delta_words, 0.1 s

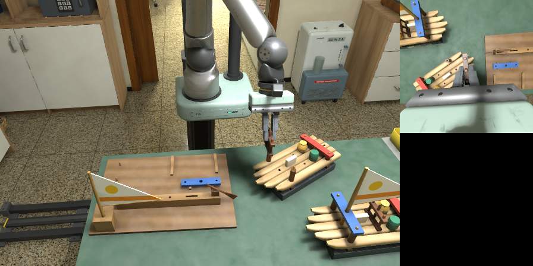R 178 563 656, 2 93 -36, -100 0 -6, 11. Camera 780, -2 64 77, 100 3 0

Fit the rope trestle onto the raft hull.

R right 37 down 18 away 19 ccw 9 close 10
